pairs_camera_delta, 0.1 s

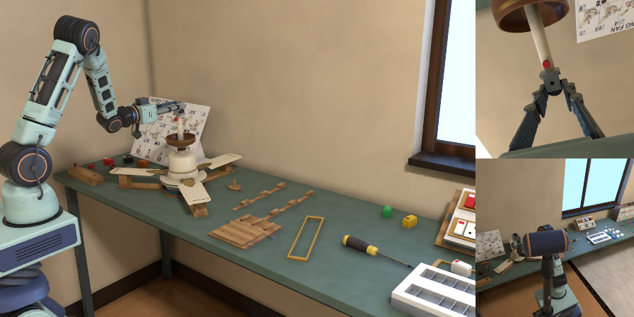R -228 -195 1727, 68 -25 69, -73 -19 65, 31. Base. Camera 689, -3 -95 -31

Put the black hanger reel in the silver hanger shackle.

position x=+0 y=+6 z=+2 rotation rx=-0.1 ry=+0.0 rz=+0.0 grip=-5
